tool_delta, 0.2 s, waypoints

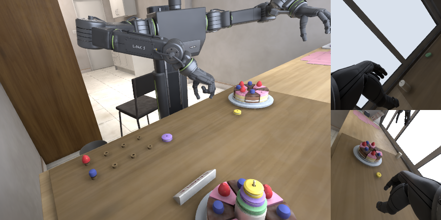R 118 260 607, 2 100 6, 99 -1 -11, 19, tips 13 17 104, 13 62 105, 5 36 62, -9 34 55, -18 33 50. L 541 98 700, 15 93 -34, -38 37 85, 60, tips 13 -3 105, 17 -76 105, 4 -75 105, -10 -76 102, -23 -77 91. Base. Camera 369, -5 44 90, 99 11 0

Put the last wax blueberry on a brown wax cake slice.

R451448500499500520501t500500500i500500500m500500500r500500500l500500500 L500500500500500500500
